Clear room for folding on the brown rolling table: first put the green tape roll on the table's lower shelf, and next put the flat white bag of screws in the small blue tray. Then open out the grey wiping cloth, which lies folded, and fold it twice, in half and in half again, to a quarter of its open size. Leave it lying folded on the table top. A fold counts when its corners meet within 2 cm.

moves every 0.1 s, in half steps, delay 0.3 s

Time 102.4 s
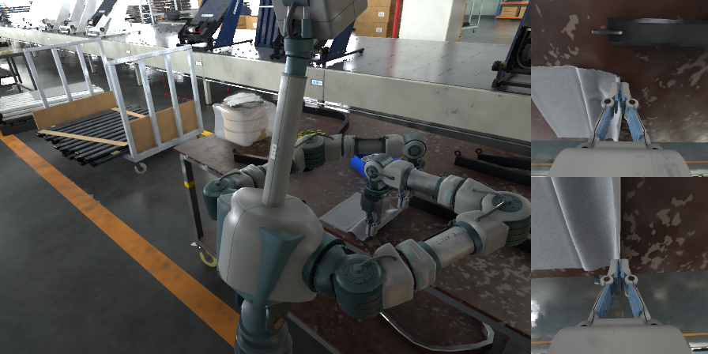C529 R571670459500600500568500426002e616614394 L607671491500600500567500426002e527622504

R474464525 L472462525
R458444542 L456442542
R448434554e461460561 L446434552e457468538
R440442561e454462566 L438444561e450472543
R438464563e453478570 L436466562500500500500e447488546
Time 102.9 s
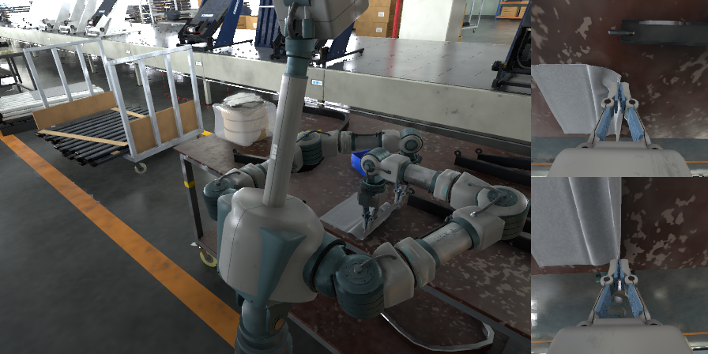C529 R568665463500600500568500426002e615612397 L603666495500600500567500426002e525620507

R440500561 L440500561e449510547
R445532556 L445530556e452520543
R453550549 L451548549
R458552542 L456550544
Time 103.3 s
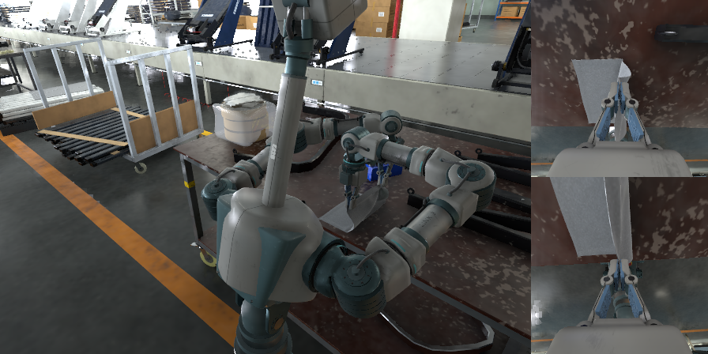C529 R554656478500600499568499426002e603604416 L589657510501600500567500426002e510615521

R467550532 L464548533
R475544523 L474540525
R482536517 L480534516
R485528513502500500510 L483528513500500500510
